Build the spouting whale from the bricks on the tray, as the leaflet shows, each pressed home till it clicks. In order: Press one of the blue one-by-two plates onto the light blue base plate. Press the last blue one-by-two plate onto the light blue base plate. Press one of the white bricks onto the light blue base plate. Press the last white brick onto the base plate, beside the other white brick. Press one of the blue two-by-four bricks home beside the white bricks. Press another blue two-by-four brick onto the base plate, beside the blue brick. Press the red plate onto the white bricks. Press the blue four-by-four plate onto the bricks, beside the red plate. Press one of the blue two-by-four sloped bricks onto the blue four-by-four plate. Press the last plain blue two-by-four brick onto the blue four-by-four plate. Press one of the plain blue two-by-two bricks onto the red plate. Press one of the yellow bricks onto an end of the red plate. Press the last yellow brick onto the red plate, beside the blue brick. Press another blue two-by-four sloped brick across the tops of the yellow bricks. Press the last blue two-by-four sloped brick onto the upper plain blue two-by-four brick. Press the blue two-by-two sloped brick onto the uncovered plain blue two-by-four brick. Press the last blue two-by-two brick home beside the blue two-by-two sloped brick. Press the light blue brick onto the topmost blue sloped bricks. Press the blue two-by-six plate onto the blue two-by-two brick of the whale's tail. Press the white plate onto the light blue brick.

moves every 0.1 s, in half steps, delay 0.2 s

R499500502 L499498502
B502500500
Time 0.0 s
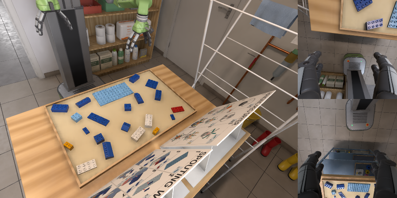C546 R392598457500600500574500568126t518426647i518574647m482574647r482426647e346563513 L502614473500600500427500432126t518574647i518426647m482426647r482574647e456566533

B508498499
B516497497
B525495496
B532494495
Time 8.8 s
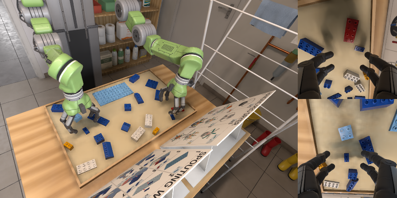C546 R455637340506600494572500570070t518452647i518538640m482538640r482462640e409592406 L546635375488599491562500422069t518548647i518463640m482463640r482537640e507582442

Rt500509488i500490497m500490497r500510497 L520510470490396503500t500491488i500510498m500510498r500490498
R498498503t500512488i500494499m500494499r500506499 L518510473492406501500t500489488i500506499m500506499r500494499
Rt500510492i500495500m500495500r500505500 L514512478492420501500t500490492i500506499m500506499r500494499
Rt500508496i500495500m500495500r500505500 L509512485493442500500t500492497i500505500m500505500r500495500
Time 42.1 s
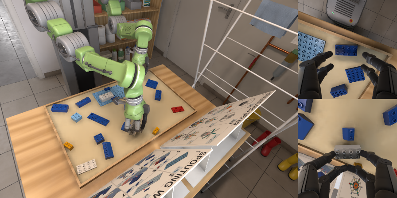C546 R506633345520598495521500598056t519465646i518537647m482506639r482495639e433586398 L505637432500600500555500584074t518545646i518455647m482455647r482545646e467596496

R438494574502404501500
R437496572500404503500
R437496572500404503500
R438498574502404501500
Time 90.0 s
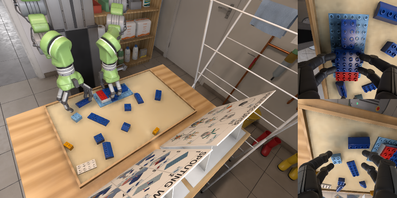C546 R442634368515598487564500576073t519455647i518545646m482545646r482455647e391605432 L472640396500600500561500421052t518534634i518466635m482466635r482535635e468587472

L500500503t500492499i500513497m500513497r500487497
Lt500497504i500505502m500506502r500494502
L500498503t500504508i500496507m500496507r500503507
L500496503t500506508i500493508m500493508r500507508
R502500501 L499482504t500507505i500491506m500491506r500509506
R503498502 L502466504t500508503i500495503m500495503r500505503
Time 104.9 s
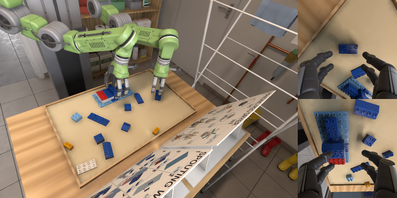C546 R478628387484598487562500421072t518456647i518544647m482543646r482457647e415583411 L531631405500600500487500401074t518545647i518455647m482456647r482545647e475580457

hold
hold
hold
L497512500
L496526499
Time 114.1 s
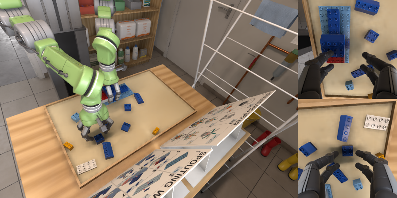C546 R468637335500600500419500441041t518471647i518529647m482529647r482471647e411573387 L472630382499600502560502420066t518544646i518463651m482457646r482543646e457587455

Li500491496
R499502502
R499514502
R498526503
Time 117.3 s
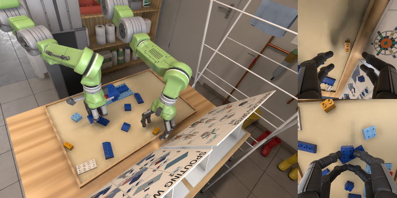C546 R464633354500600499455500589024t518480646i518521646m482505641r482495641e402584399 L526634342488598484580500439071t518544646i518457647m482457646r482543646e492567417

R494490538500596500500
R492488537500598500500
R492490537500598500500
R492490537500596500500e494510511
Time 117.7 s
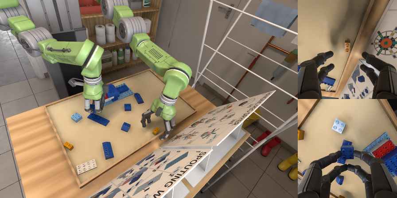C546 R463631362500600499525501597024t518480646i518521646m482505641r482495641e400588403 L526634342488598484580500439071t518544646i518457647m482457646r482543646e492567417

R492492537503596500500e491502511
R492492537501596498500e489492514 Le502496497
R492492537500596500500e488488516 Le502500497
R492492537500596500500
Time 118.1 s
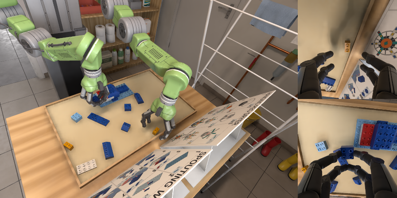C546 R462629369500600499583500556024t518480646i518521646m482505641r482495641e397589406 L526634342488598484580500439071t518544646i518457647m482457646r482543646e492567417

R492492537500596500500
R492492537500596500500
R492494537503596500500
R493494535501596498500
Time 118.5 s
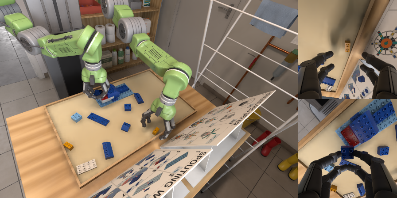C546 R460627377500600499599500488024t518480646i518521646m482505641r482495641e395590410 L526634342488598484579500439071t518544646i518457647m482457646r482543646e492568417

R493498532500586500500
R492502530502574501500
R494502521502554501500
R497502513500532500500
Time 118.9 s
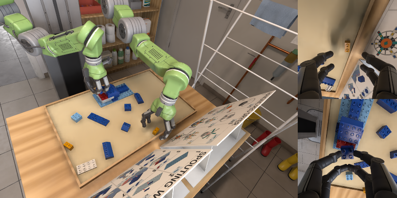C546 R459627384500600500572500431024t518480646i518521646m482505641r482495641e392592412 L526634342488598484580500439071t518544646i518457647m482457646r482543646e492568417

R498502506500514500500
hold
hold
hold
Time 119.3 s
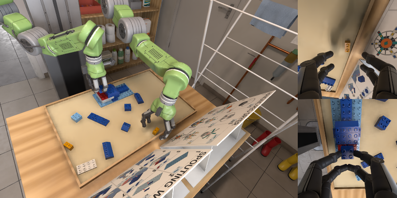C546 R459627386499600500561500421024t518480646i518521646m482505641r482495641e392592412 L526634342488598484580500439071t518544646i518457647m482457646r482543646e492568417

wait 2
R499498502 L496496505
hold
L498498503
hold
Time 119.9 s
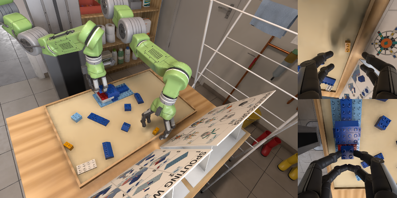C546 R459627386499600500561500421024t518480646i518521646m482505641r482495641e392592412 L526634342488598484580500439071t518544646i518457647m482457646r482543646e492568417

hold
Lt500501501i500499501m500498501r500501501
Lt500509502i500491502m500491502r500509502
Lt500518502i500480502m500480502r500520502
Lt500522501i500474500m500474500r500526500
Lt500519499i500479498m500478498r500521498
Lt500512499r500512498
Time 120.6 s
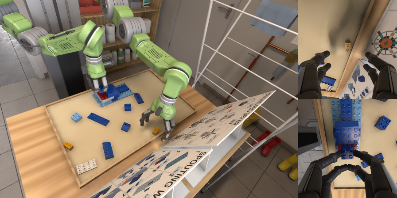C546 R459627386499600500561500421024t518480646i518521646m482505641r482495641e392592412 L526634342488598484580500439107t518561649i518438649m482438649r482562649e492568417

Rm500476484r500524484 Lt500508498
Rm500477484r500523484 Li500498499
Lt500501499
R497506500500502500500 Lt500493500i500505500m500505500r500494500
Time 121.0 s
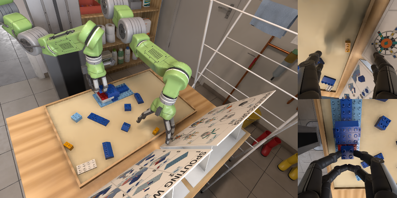C546 R459627386499600500561500421024t518480646i518521646m482505641r482495641e392592412 L526634342488598484580500439126t518575647i518427647m482426647r482574647e492568417

R494518501e494510501 Lt500487500i500511500m500511500r500489500
R496526502498502499500m500476484e492510504 L498496503t500488500i500512500m500511500r500489500
R499526504r500524484e497516500 Lt500491499i500511499m500510499r500490499e501496498
R500518503m500477484r500523484 Lt500494500i500511500m500510500r500489500
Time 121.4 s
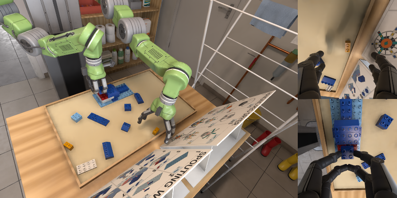C546 R458631385500600500560500420024t518480646i518521646m482505640r482495640e391594413 L526634342488598484580500439110t518563647i518437647m482436647r482564647e492568417

R500510503m500476484r500524484 Lt500495500i500511500m500511500r500489500
R499506502 L499498502t500495500i500512500m500512500r500488500
R499506502 Lt500494500i500511497m500511499r500489498
R499506502 Lt500493500i500512492m500511494r500489494
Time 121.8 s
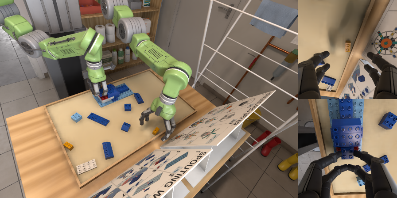C546 R459634386500600499560500420024t518480646i518521646m482505640r482495640e391596413 L526634342488598484580500439089t518555647i518450647m482449647r482551647e492568417

R499506502 Lt500492500i500513486m500512488r500488487
R497508500 Lt500491498i500512487m500513486r500488486
Lt500491494i500510492m500511490r500489490
Lt500491491i500510497m500510495r500489496
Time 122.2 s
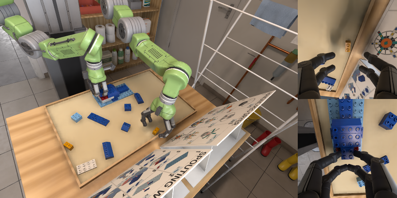C546 R459634386501600499560499420024t518480646i518521646m482505640r482495640e391597413 L526634342488598484579500439062t518546646i518467634m482466636r482534635e492568417

Lt500490487i500510499m500509498r500490499
Lt500489489i500513499m500511499r500488499
Lt500491494i500505500m500511500r500492500
Lt500493498i500505500m500505500r500495500
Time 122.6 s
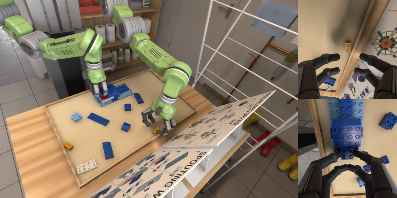C546 R459634386501600500560499420024t518480646i518521646m482505640r482495640e391597413 L526634342488598484580500439036t518532633i518479631m482477631r482521631e492568417

L500498500t500494500i500503500m500505500r500496500
Lt500495500
Lt500493500i500502500
Lt500493500
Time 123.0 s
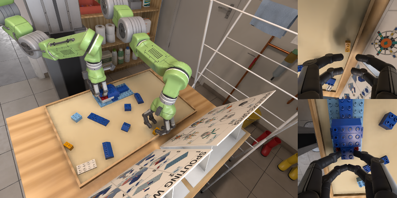C546 R459634386501600500560499420024t518480646i518521646m482505640r482495640e391597413 L526634342488598484580500439023t518524631i518485631m482485631r482515631e492567417

Lt500494500
R499506502t500524489i500464482m500481489r500519489 L499502502t500499499i500501499m500501499r500499499
R499502502t500509497i500487496m500493497r500507497 L499522502t500498498i500505498m500505498r500495498
R499498502t500499500i500500501m500500501r500500501 L499542504t500498500i500501500m500499500r500500501
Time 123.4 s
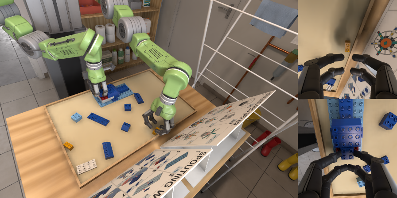C546 R459634386501600500560499420024t518480646i518521646m482505640r482495640e391597413 L526634342488598484580500439015t518517631i518486631m482486631r482514630e492567417

Rt500499500i500501500m500501500r500499500 L499544504t500497499i500503499m500502499r500498499
R499498502t500499500i500501500m500501500r500499500 L498532503t500499501i500498501m500498501r500502501
R497494500t500499499i500502499m500501499r500499499 L499514502
R497490500t500495500i500505500m500508501r500492501 Lt500500501
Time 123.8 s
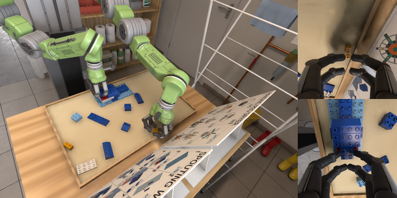C546 R459634386500600499560500420029t518477646i518523647m482507642r482493642e391597413 L527642342488598484579500439010t518514630i518488630m482488630r482512630e493568416

R499478502t500488500i500511500m500519504r500481504
R501468498t500486500i500512500m500524504r500476504e508468496 Le502498497
R513474483t500492500i500508500m500520503r500480503
R526488467
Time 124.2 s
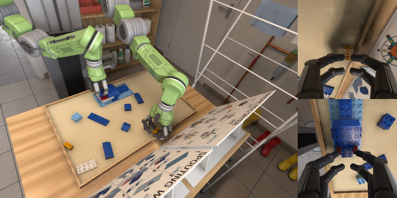C546 R459630386500600499560499420049t518467646i518532647m482523645r482477645e391593413 L527643342488598484580500439012t518514631i518486630m482486630r482514630e493568416

R526500467m500506501r500494501
R517510478
R505522491
R497532500m500501500r500499500
